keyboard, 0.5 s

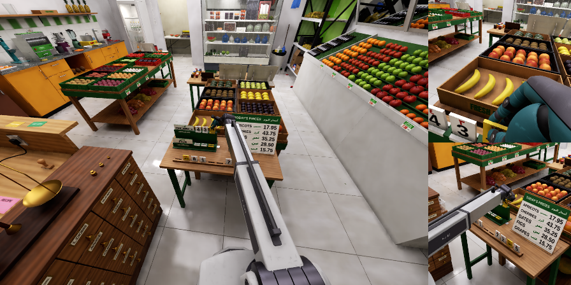R -15 662 883, -53 84 10, 13 -4 99, 1, tips 15 39 122, 24 56 121, 6 55 123, -8 29 65, -17 31 57. Base. Camera 838, 0 68 73, 100 0 0

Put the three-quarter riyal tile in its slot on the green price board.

> f9 x1
